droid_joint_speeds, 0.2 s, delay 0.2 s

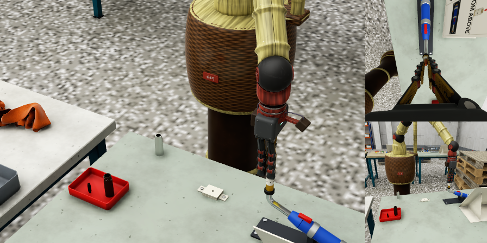R joints -36 42 23 68 0 47 122, 602 423 220, 0 0 -100, 100 8 0, 8. Torso joints 455. Base. Camera 1686 933 1209, -67 -47 -58, -56 83 -3

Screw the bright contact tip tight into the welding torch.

[-0.01, -0.01, 0.00, 0.00, 0.00, 0.01, 1.14, 1.00, 0.000, 0.000, 0.000, 0.00]
